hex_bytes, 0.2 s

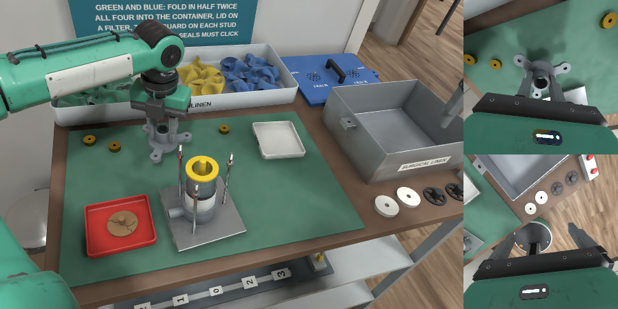R 470 331 437, 0 100 0, 99 0 -13, 110. L -91 511 540, 1 100 0, 98 -1 -18, 33. Base. Camera 591, 8 72 69, 99 -12 0

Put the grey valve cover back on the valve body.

80080080080080080000077887E5C88008037E2C94800800800
